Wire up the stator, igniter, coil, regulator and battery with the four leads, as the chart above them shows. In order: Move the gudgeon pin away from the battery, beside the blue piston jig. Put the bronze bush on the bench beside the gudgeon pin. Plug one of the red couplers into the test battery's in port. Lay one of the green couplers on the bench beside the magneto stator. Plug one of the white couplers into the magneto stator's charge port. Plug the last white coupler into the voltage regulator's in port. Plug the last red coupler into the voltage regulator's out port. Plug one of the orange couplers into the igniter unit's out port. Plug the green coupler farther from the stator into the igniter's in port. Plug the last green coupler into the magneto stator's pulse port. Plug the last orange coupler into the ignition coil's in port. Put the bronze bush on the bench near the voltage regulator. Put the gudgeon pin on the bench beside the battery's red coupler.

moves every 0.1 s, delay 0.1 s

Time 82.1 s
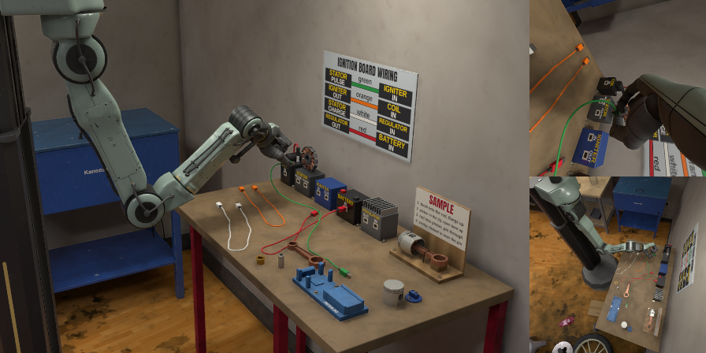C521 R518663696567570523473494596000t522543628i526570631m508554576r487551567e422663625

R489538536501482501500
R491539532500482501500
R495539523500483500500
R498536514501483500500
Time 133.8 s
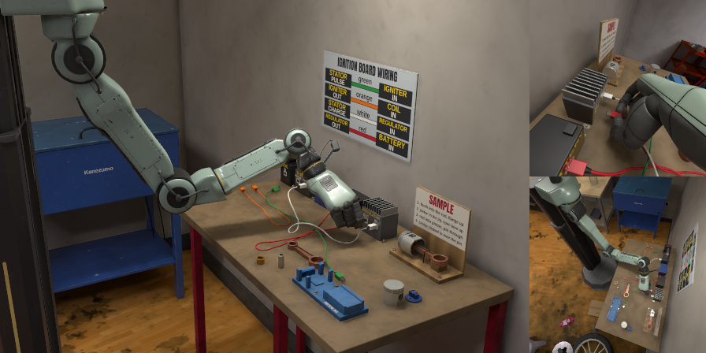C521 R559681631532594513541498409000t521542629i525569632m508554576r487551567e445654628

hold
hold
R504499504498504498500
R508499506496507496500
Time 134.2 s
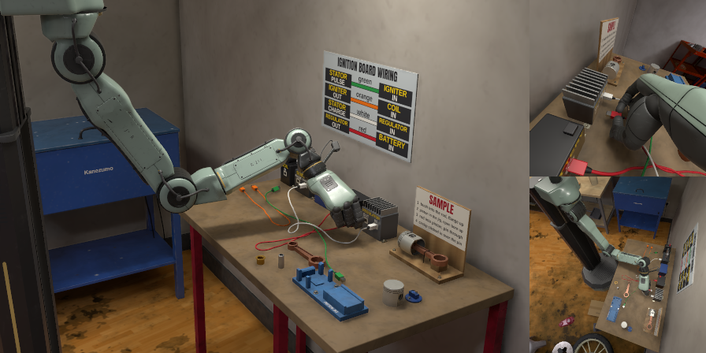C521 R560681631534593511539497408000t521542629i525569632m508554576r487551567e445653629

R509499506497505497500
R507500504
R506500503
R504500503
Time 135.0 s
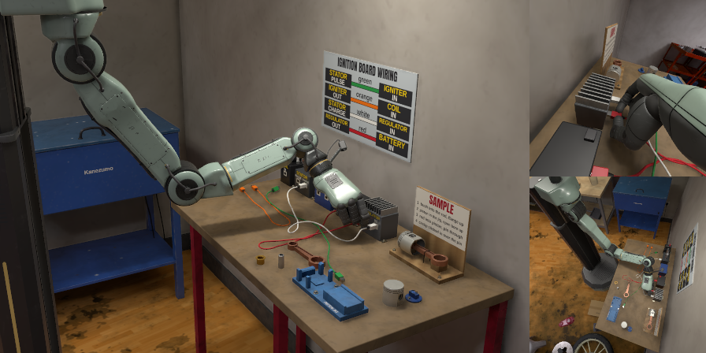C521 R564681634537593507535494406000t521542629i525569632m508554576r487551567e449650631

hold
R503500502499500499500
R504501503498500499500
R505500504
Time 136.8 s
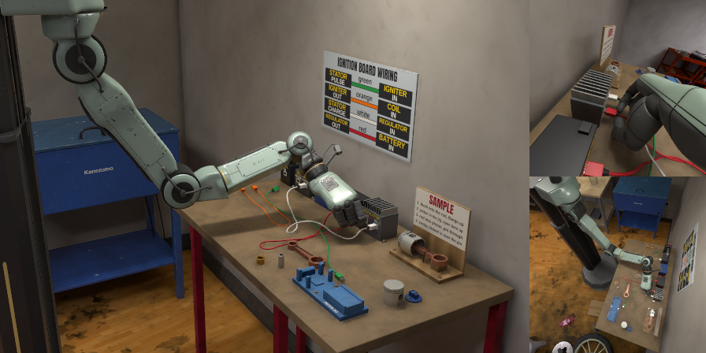C521 R561683632539592502535488407004t519540628i524572632m508554576r487551567e444653631

R499500499t504505501i501493499
R501501500t503504500i501494499
R501500501t501504500i500495500
R501500501t500504500i500496500
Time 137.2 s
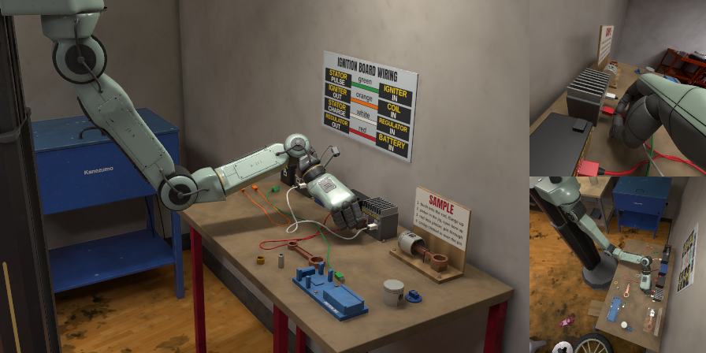C521 R561683632540592502534487407000t522543629i525566631m508553590r487548580e444653631

R501500501t500503500
R502500501t500500499i500499499
R504500503t502508495i502490494m500500498r500500498
R507500505t503517491i504483489m500499496r500500496
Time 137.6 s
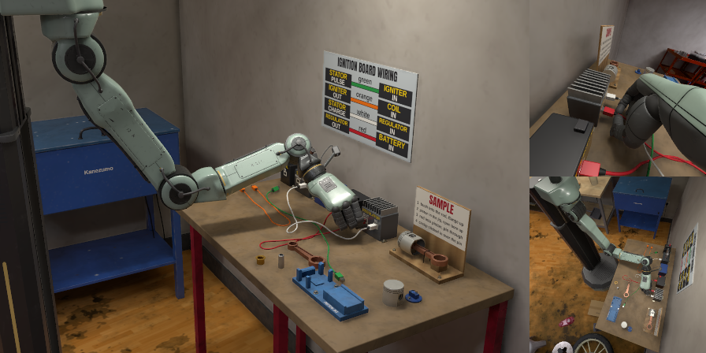C521 R562684632539592502534487407000t521545628i525564631m508553589r487548579e445653631

R508499506t504522487i505478485
R509498507t505521488m500500496r500500496
R509499508m500500496r500500497
R508500508t506519490m500500496r500500497
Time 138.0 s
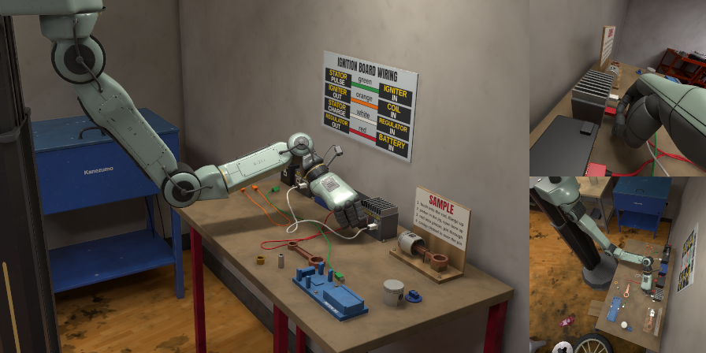C521 R563684633539592502534487407000t519548626i525564630m508552584r487549575e447652632

Rm500500496r500501497
R507499509m500500496r500501497
hold
Rm500500496r500501497
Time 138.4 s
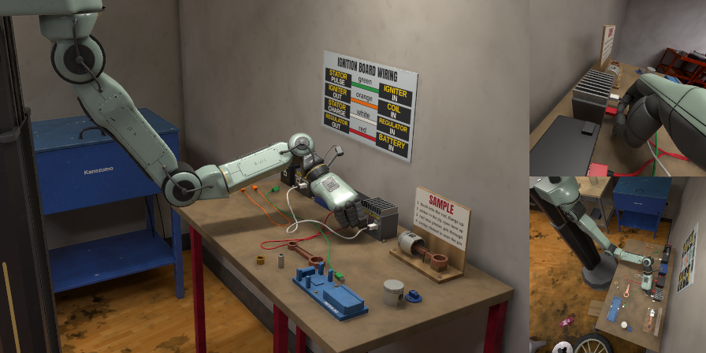C521 R563684633540592502533488406000t519548626i525564631m508552579r487550571e447651632

R506499508i504479486m500500498
R504499505t505511494i503486490m500500501r500500501
R501500501t504499500i501499497m500500507r500499506
R501500501t503490502i499509499m499500511r500499507
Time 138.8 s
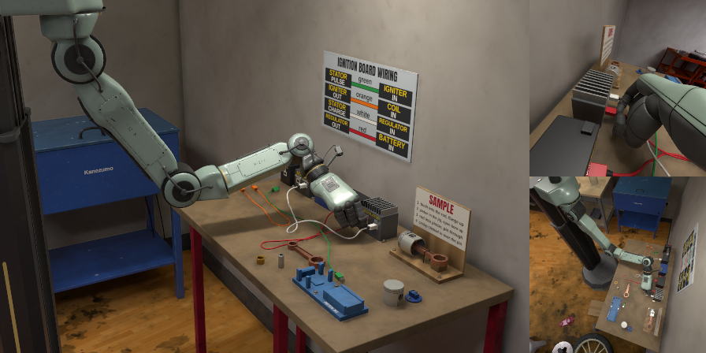C521 R563684633540592502534488407000t520548626i525565630m509552580r487550572e446652632

R501499501t503496503i499503500m499500509r500499507
R498495499t501494503i498505501m500501506r500499505
R493491495t500495501i498506501
R486486491t500492500i499509500
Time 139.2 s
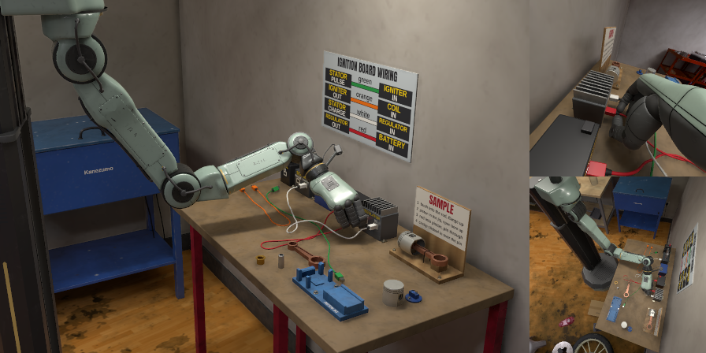C521 R562682633540592502534487407003t522540629i524573631m508553590r487548579e445653631

R481482488i499506500
R480482488
R483485491
R490492496
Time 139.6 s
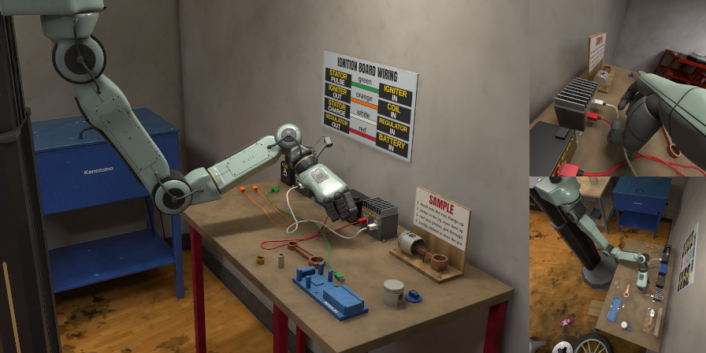C521 R554674628540592502535487407012t522535629i523579631m508553590r487548579e440656629

hold
hold
hold
R495499505500497497500t500498500i500501500
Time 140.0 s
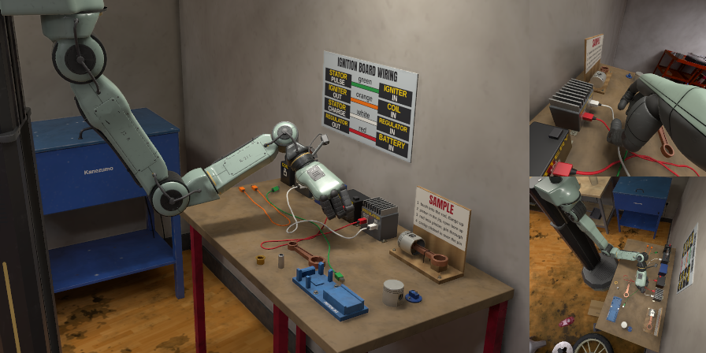C521 R553674628540592502534487407012t522534629i523579631m508553590r487548579e439656628

R490497511501492494500
R483496518501488492500i500501500
R478496523501486490500
R476497526501485489500
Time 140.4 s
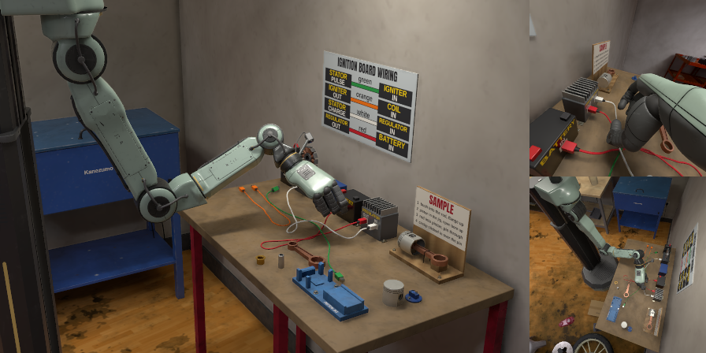C521 R547672635549587510547483413014t522533629i523580631m508553590r487548579e426662626

R476498526501485490500
R476498526501485490500
R476499526501484491500
R476499526500484492500
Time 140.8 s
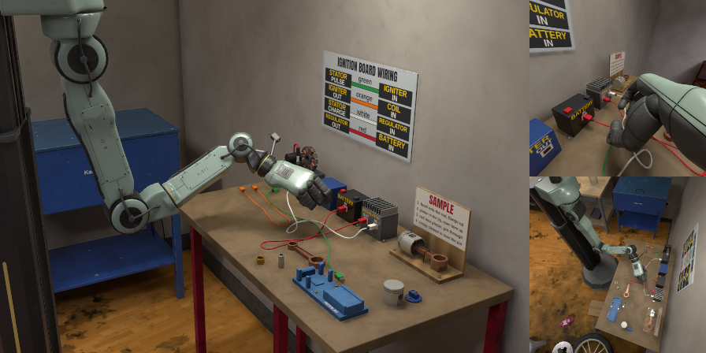C521 R536671648557579523563476426014t522533629i523580631m508553590r487548579e409666621

R476499526500485492500
R476500527501485494500
R477500527500485495500
R477500526499485496500
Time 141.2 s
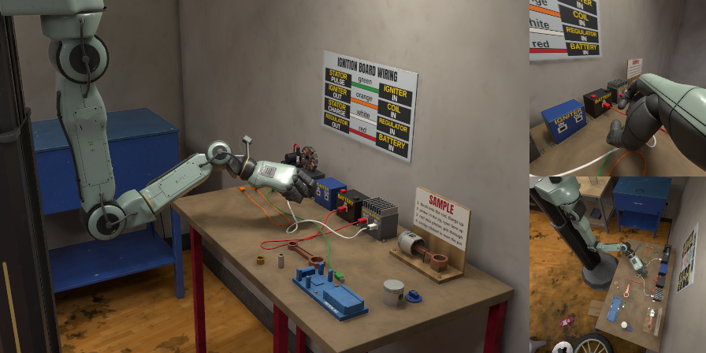C521 R526670660558573536575468443014t522533629i523580631m508553590r487548579e397667615

R476500526499484497500
R477500526499484499500
R477500527499484500500
R477501527498485501500
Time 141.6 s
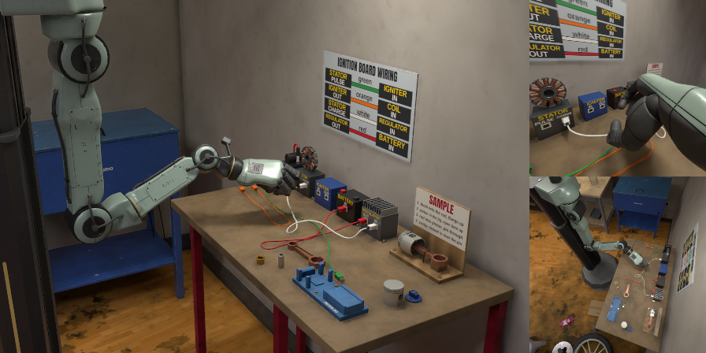C521 R515670673550573547586465463014t522533629i523580631m508553590r487548579e390667611

R477501526498485502500
R477502526497484503500
R477502527496484504500
R477503527496484505500
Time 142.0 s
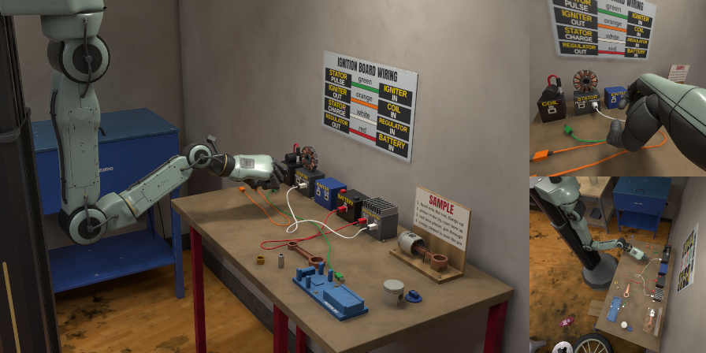C521 R504671685536577553593467485014t522533629i523580631m508553590r487548579e389667610

R478504527495484506500
R478505527495484506500
R478506527494484507500
R481507524493484508500
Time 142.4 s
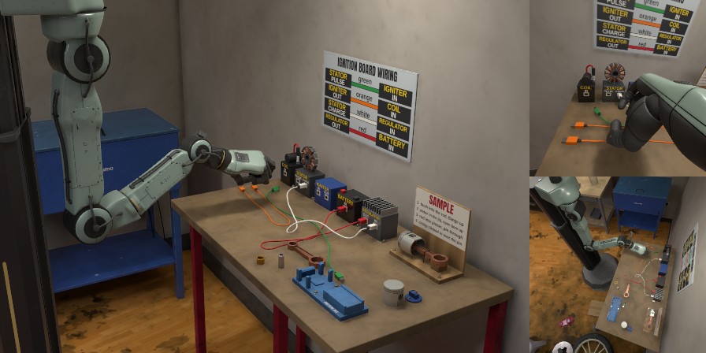C521 R492673698514584552596477513015t522533629i523580631m508553590r487548579e392667612

R486508521494484508500
R491509516495487506500
R496509510496491505500
R499505504498495503500
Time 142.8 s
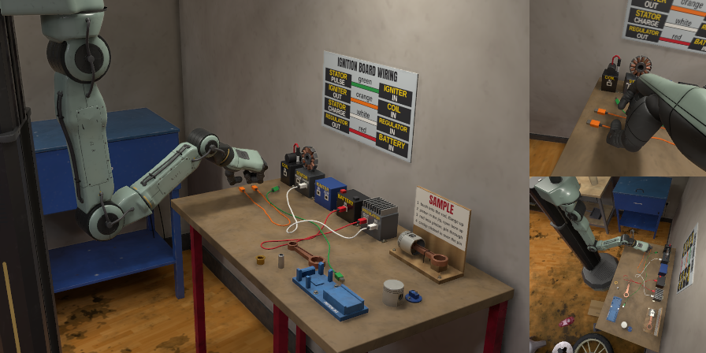C521 R488677704499588547594485530015t522533629i523580631m508553590r487548579e399667617

hold
hold
hold
hold
R496508510496498501500
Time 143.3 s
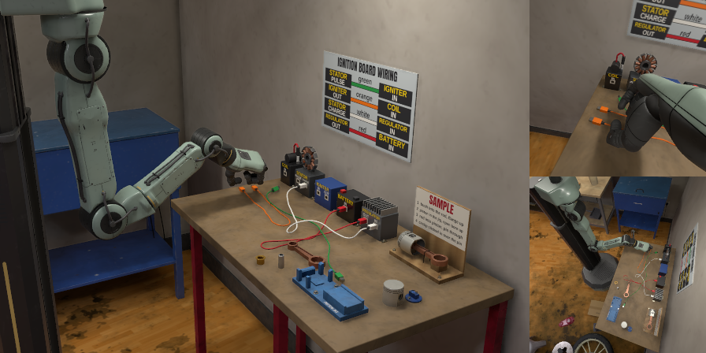C521 R488677704497588547594486531015t522533629i523580631m508553590r487548579e399667617

R492515520492497503500
R491518523490496503500
R491517521490496503500
R494516514493497502500
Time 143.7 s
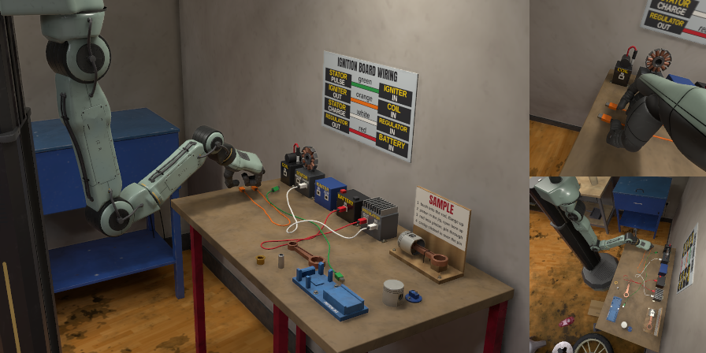C521 R485684712492593536593494537015t522533629i523580631m508553590r487548579e405667623

R498515506497498501500
R504509503
R509503504500500500500
R507503503
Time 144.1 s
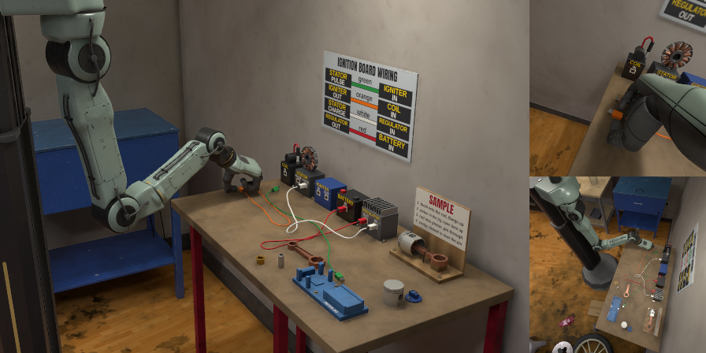C521 R485689714490594531592497539014t522533629i523579630m508553590r487548579e407666625

R502504501i500502500
R495504498i499503501
R491505496i499504501
R493505496i499502501
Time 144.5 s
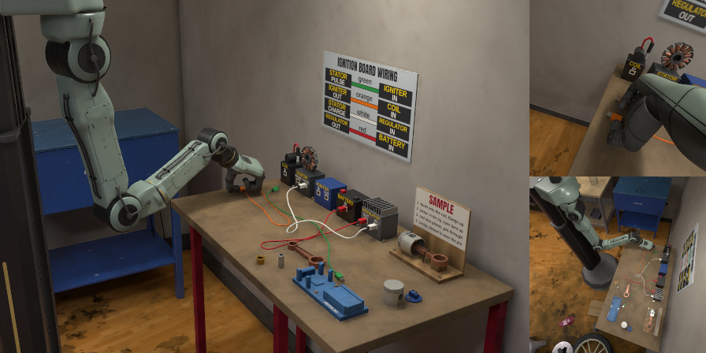C521 R485689715491594532592496539015t522533629i523581630m508553590r487548579e406666624

Rt500502500i500499500
Rt500505500i500495500
hold
Rt500503500i500495500
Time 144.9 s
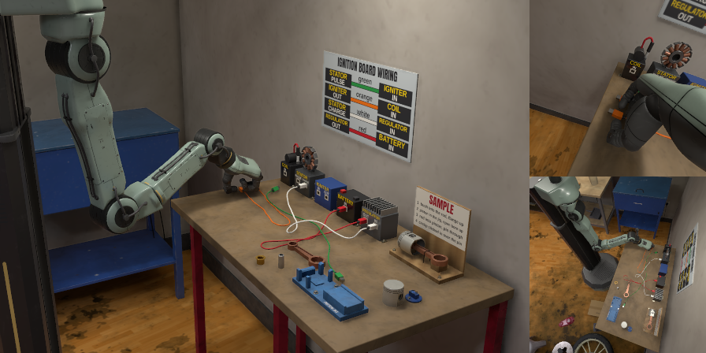C521 R484689714491594532592496539012t522536629i523580630m508553590r487548579e405666624

Ri501496501
Ri501496501
Rt500501500i500496501
Rt500502500i500495500
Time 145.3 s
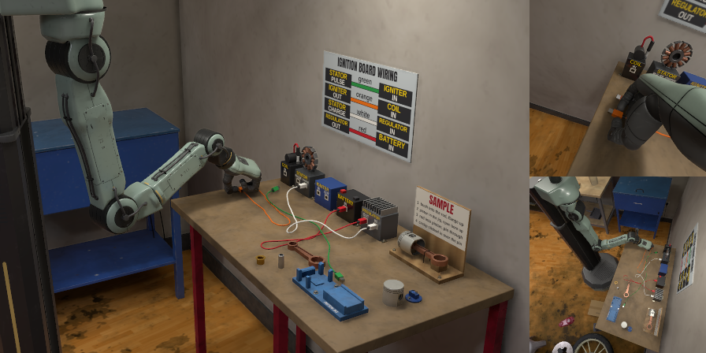C521 R483690714490594531592496539006t522538628i524574631m508553590r487548579e405666623

R500501500t500503500i500495500
Ri501495500
Rt500499500i500499500
Rt500507497i501493496m500500498r500500499
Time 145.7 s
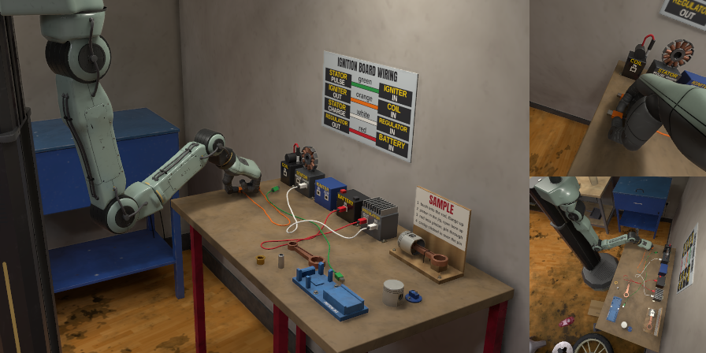C521 R483690714490594531592497539002t523539629i524569631m508553590r487548579e405666624

Rt502515493i503486491m500499496r500500497
Rt502521489i504481487r500500496
Rt502516492i503484490m500500496
Rt501513494i501486492m500500496r500500497
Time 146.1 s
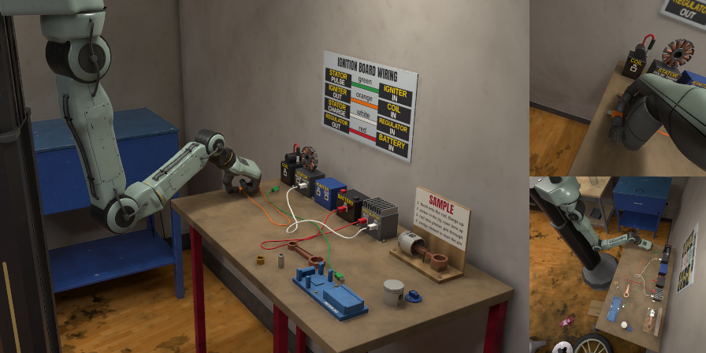C521 R483690714490594531592497539000t522541628i526568630m508552586r487548576e405666624

Rt501509497i501490495m500500496r500500497
Rm500500496r500500497
Rt502511496i502489494m500500496r500501497
R500500500t502510496m500500496r500501497
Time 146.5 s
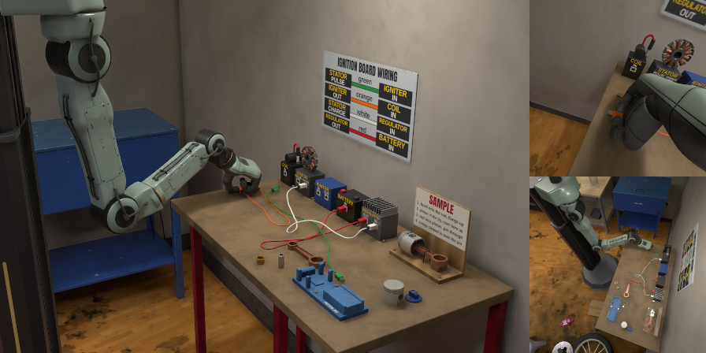C521 R483690714490594531592497539000t522541628i525568631m508552581r487548573e405666624

R500495500m500500496r500501497
R500490500m500501497r500501497
R503488499502504498500
R507488497504508497500
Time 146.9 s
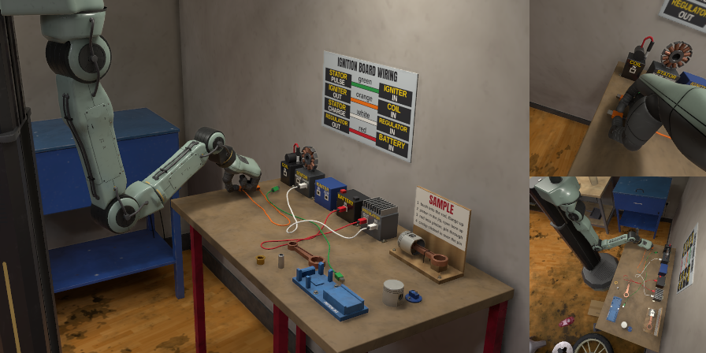C521 R484687714490594532592497538001t522541628i524568631m508553576r487550569e405666624

R511485494507511495500m500501499r500502499
R514483490509513494500
R516486486509515494500
R518488484508516494500
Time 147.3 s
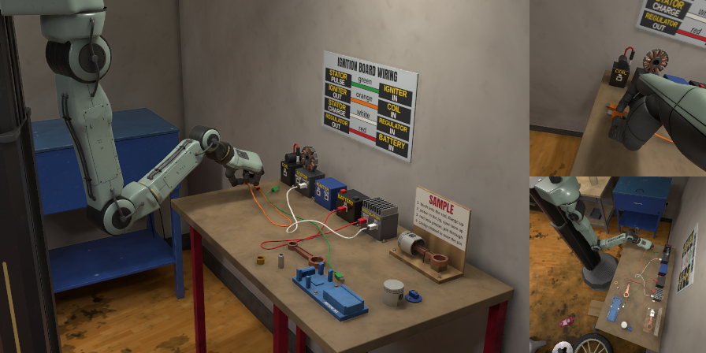C521 R491680710506590544597485517001t523541628i524568631m508554575r487552567e401667620

R519491483508515494500t502512495i503488493
R519493482508515494500t502514493i503486491
R519495481507515496500t502516492i503484490
R519495481506515497500t502518491i502482489
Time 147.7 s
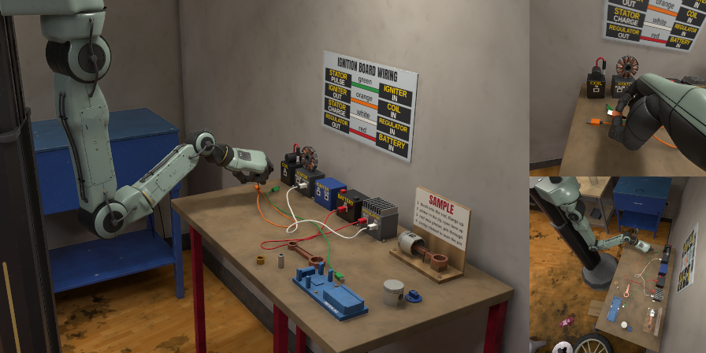C521 R498676703522584550597477495001t523541628i526568631m508554575r487552567e398667617

R519497481506515497500t502514493i502485491r500500499
R518498481505515498500
R518498480504515499500t502516492i502484490
R519498480504515500500t502518490i502482488
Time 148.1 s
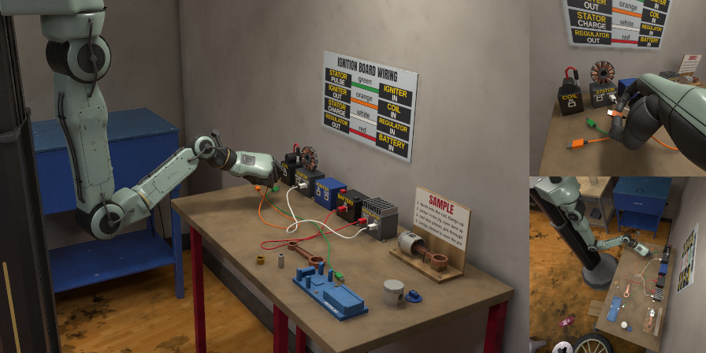C521 R507674695536579550593476472001t523541628i527568631m508554575r487552567e398667616

R519499480503515501500t502520489i502480487r500500501
R519500481502515503500t503518490i503482488
R518500481501515504500t503520489i504480487
R518501480500515504500t503521489i504479486
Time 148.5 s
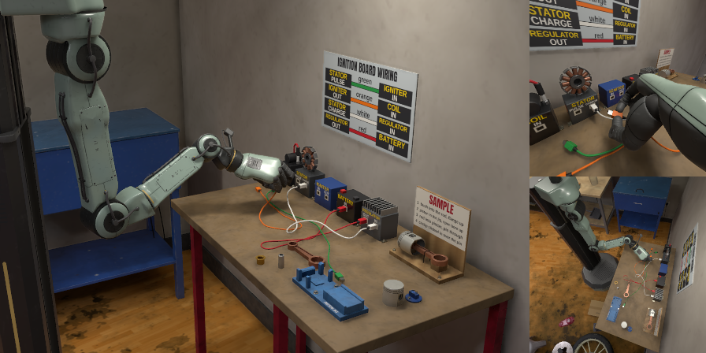C521 R516674685544577545584480450001t522541628i524568631m508554575r487552567e402667620

R519502480500515505500t503519490i504481488
R519503481500515507500
R519504481499515508500i504481487
R519505482498515508500t503517491i503483489
